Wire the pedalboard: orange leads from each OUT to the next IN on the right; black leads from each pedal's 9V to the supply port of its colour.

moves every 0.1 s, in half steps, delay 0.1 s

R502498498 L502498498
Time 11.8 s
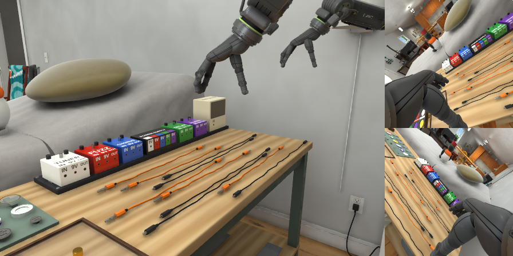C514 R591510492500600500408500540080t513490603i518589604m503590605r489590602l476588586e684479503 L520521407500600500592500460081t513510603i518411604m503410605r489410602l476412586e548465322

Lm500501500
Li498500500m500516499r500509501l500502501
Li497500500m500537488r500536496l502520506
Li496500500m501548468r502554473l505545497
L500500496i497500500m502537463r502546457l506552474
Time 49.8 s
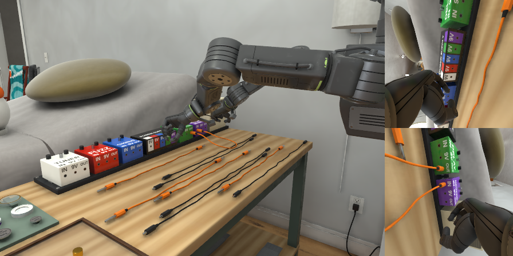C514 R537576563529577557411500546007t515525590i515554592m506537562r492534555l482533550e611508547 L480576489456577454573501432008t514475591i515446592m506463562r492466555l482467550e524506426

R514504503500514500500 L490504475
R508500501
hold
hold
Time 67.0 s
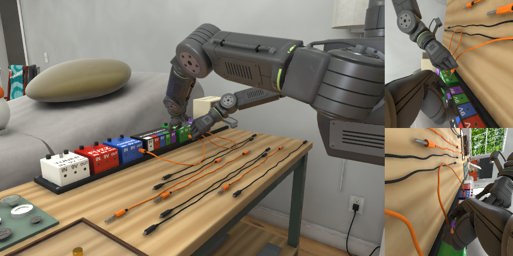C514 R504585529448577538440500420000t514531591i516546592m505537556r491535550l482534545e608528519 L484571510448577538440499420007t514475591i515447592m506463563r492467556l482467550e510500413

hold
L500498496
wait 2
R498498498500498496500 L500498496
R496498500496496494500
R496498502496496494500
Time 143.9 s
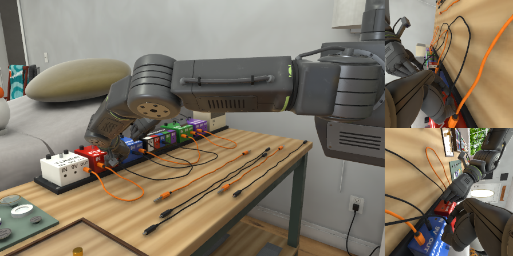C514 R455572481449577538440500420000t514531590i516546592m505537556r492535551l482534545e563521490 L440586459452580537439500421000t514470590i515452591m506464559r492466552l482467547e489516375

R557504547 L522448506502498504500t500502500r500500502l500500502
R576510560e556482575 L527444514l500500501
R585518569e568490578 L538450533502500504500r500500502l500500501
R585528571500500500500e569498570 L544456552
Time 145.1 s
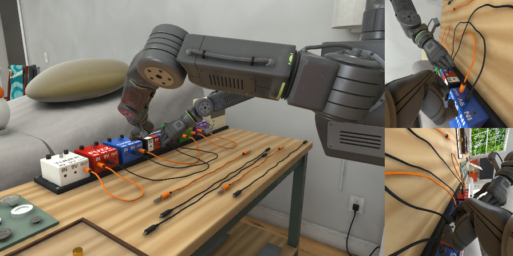C514 R477585502448577538440500420000t514530591i516546592m505537557r492535551l482534546e582525510 L456572481449577538440500420007t514475590i515446591m506464563r492466555l482467550e493503388

L504498502
R502498496
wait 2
R500498500498502498500
R498498500496502496500
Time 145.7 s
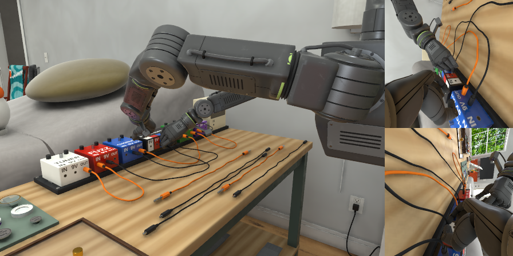C514 R477585502449577538440500420000t515530591i516546592m505537557r492535551l482534546e582525510 L457571483449577538440500420007t514475590i515446591m506464563r492466555l482467550e494503389

R498498500494502494500
R498498500 L502498498
R498500502496500496500
R496500504
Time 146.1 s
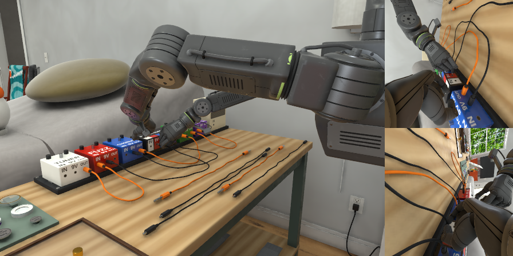C514 R477585502451579537440500420000t515530591i516546592m505537557r492535551l482534546e581526509 L457572483449577538440500420007t514475590i515446591m506464563r492466555l482467550e494503389

R494498506
R492498505
R491498507
R492498505
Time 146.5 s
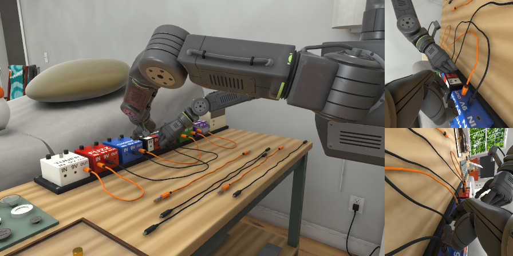C514 R475586503452580536440500420000t515530591i516546592m505537557r492535551l482534546e580528508 L457571483449577538440500420007t514475590i515446591m506464563r492466555l482467550e494503389

R496498506
hold
hold
Rt499505498
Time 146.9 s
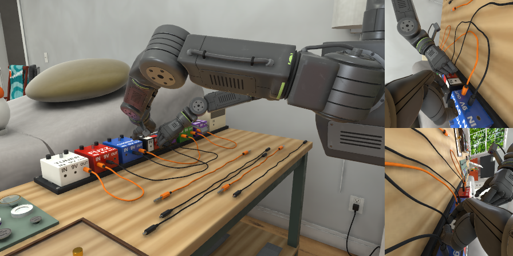C514 R474586503452580536440500420000t516530591i516546592m505537557r492535551l482534546e579529506 L457571483449577538440500420007t514475590i515446591m506464563r492466555l482467550e494503389

Ri501495498m500501499r500500499l500500499
Rm500501498r500500498
Rl500501498
R498498502i501495497
R496498506m500500499
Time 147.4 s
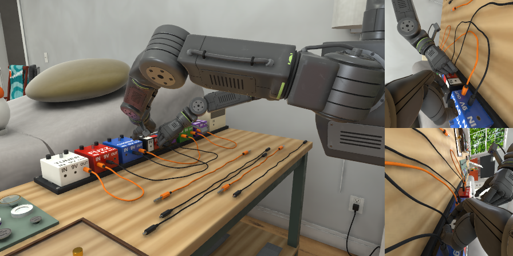C514 R474586504452580536440500420000t516530591i516546592m505537555r492535549l482534545e579529506 L457571483449577538440500420007t514475590i515446591m506464563r492466555l482467550e494503389

R491498507
R491498509
R489498511
R489498515
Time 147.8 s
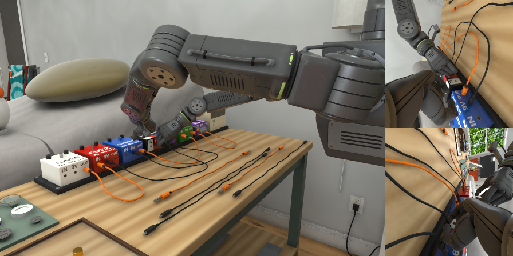C514 R473586504452580536440500420000t516530590i516546592m505537554r492535549l482535544e578530505 L457571483449577538440500420007t514475590i515446591m506464563r492466555l482467550e494503389

R491500513
R493498511
R497496508
R504496500
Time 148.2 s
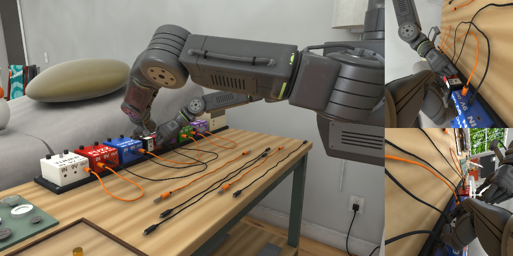C514 R472586505452580536440500420000t516530590i516546591m505537554r492535549l482535544e577531504 L457571482449577538440500420007t514475590i515446591m506464563r492466555l482467550e494503389

R510496497
R513496493
R513498493
Ri501495498
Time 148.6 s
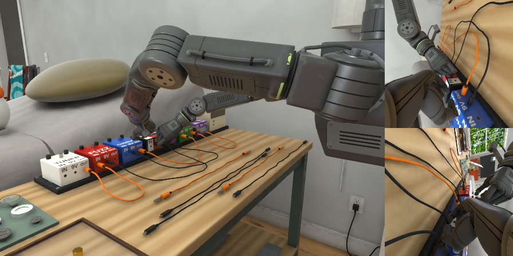C514 R473586505452580536440500420000t515531591i516546592m505537554r492535549l482535544e578530506 L457572483449577538440500420007t514475590i515446591m506464563r492466555l482467550e494503389

Rt500503499i500496499m500500501
Ri500496498r500500501l501499501
Rt501504498
R504496496m500500501
hold
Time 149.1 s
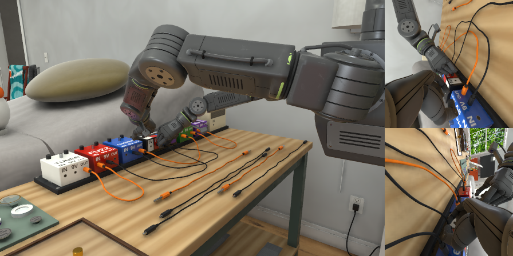C514 R474586504452580536440500420000t514531591i515546592m505537555r492535550l482534545e579530506 L457572483449577538440500420007t514475590i515446591m506464563r492466555l482467550e494503389

Rt501505498i501495497
hold
Rt501503498i501498498m500500501r500500501l500500501
R506496496t501498499i500504499m500499504r500499504l501499502 L504498496
R506494494t501495499i499507499m500500504r500500503l500499505 L506494496
R508490495i499508500m500500505r500500503l500499504 L506492494502500502500
R506480498i499505500m500500504r500500502e500484504 L506496494512500505500
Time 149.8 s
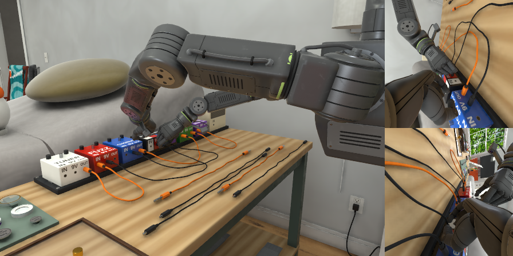C514 R474585504452580536440500420002t515528590i515550591m505537559r492535553l482533548e579529507 L457571483449577538440500420007t514475590i515446591m506464563r492466555l482467550e494503388

R506470500502502500500t500498501m500500502 L504500494519498510500
R510460501502510500500m500500501 L505500490525490510500
R516454499502518500500r500499501 L505496486527480510500
R522458500502530500500 L509494483524468506500
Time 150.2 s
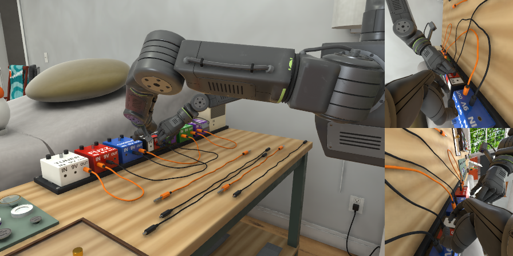C514 R475581504453580538438500422007t515525591i515553591m506537562r492534555l482533550e580525508 L458571482444570544442505419007t514475590i515446591m506464563r492466555l482467550e492506383

R526466500500538500500e502418502 L509494483518460501500
R530474502500542500500e502442502 L509496483512456497500
R532478504500544500500 L507496483508454495500
R532480506500546500500 L510498481505452492500
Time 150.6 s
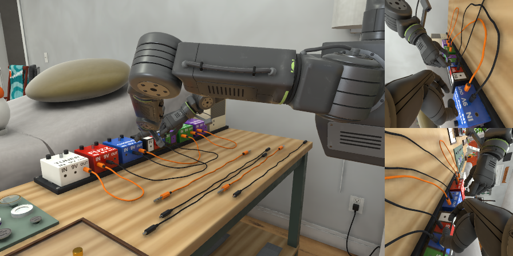C514 R479576505462579548423501436007t515525591i515553591m506537562r492534555l482533550e581512509 L458570479435566538461514409007t514475590i515446591m506464563r492466555l482467550e490507378

R533482509502546502500 L510498479503452490500e505482512
R535484511502546502500 L508498475501452490500e503492510
R539486513502546502500 L508502473499452490500e501504510
R541488513502546502500 L508502471497452490500e500512506
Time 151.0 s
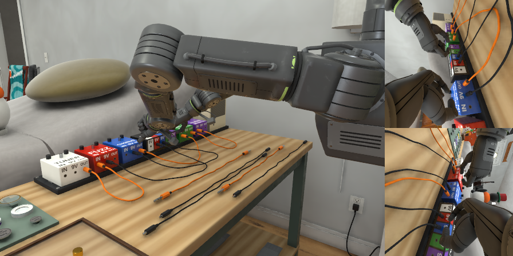C514 R485573507475579556409501458007t515525591i515553591m506537562r492534555l482533550e584512512 L459570475431569521488517402007t514475590i515446591m506464563r492466555l482467550e491504379

R545490516502546502500 L508504471495452490500e499516508
R549494518502546500500 L507504466493452489500e501510512
R551496518502546500500 L507504464493452489500e504500520
R555500520502546500500 L509506463491452489500
